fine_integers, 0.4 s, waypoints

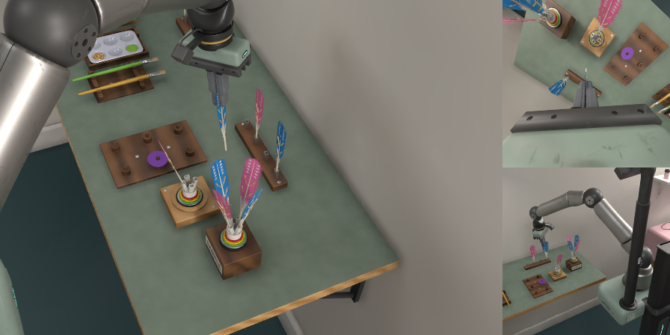R 560 316 1038, 6 -14 -99, -64 75 -14, 1. Camera 222 -488 1873, 30 58 -76, 92 -40 5
56037,31645,103807,-10816,29354,-2403,92

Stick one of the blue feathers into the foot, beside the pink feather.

50678,31954,104478,-3569,31008,-3521,0
